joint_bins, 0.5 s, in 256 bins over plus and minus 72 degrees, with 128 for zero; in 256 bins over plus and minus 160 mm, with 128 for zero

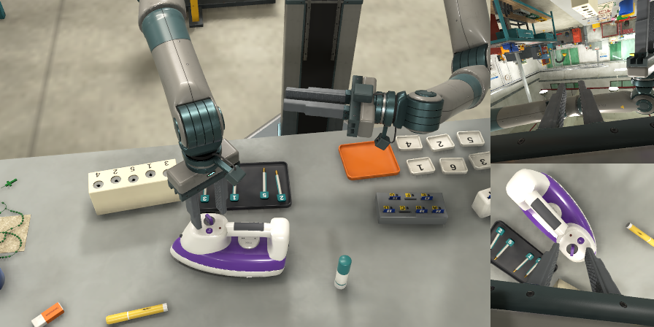R joints 94 23 -114 47 -72 77 -18, 800 -290 1001, -1 -1 -100, 63 -78 0, 49. L joints 47 14 -41 85 116 -60 -63, 616 -128 1143, -15 -99 -1, 99 -15 0, 24. Torso joints 798. Camera 1455 -178 1916, -65 -4 -76, -3 100 -2

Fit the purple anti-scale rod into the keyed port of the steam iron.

137 129 130 129 130 138 128 139 128 128 128 128 128 128 128 47 128
